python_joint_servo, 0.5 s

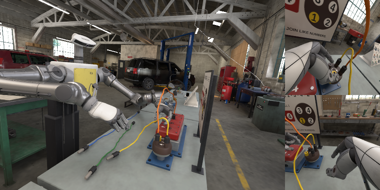R joints 34 89 -36 110 -98 32 -123, 600 -308 213, 19 56 -80, 98 -18 10, 22, tips 14 24 134, 16 78 135, 7 47 80, -11 44 71. L joints 50 27 -43 97 50 -43 74, 718 -78 183, -10 -84 -53, -99 14 -3, 23, tips 14 -23 134, 16 -78 135, 7 -46 80, -11 -44 71. Torso joints 739. Base. Camera 871 -805 461, -35 92 -18, 93 36 8
right.servo_j([0.597, 1.547, -0.625, 1.920, -1.714, 0.561, -2.154])
right.gripper.move(0.022)
right.move_thumb(0.014, 0.024, 0.134)
right.move_index(0.016, 0.078, 0.135)
right.move_middle(0.007, 0.047, 0.080)
right.move_ring(-0.011, 0.044, 0.071)
left.servo_j([0.870, 0.469, -0.750, 1.685, 0.873, -0.755, 1.296])
left.gripper.move(0.023)
left.move_thumb(0.014, -0.023, 0.134)
left.move_index(0.016, -0.078, 0.135)
left.move_middle(0.007, -0.046, 0.080)
left.move_ring(-0.011, -0.044, 0.071)
torso.move(0.739)
base.move(0.000, 0.000, 0.000)

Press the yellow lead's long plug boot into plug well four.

right.servo_j([0.598, 1.546, -0.626, 1.917, -1.713, 0.562, -2.156])
right.move_middle(0.006, 0.047, 0.080)
left.servo_j([0.842, 0.487, -0.865, 1.980, 0.721, -0.965, 1.405])
left.move_thumb(0.015, -0.023, 0.134)
left.move_index(0.016, -0.078, 0.136)
left.move_middle(0.007, -0.047, 0.080)
left.move_ring(-0.011, -0.044, 0.070)
base.move(0.000, 0.000, 0.001)
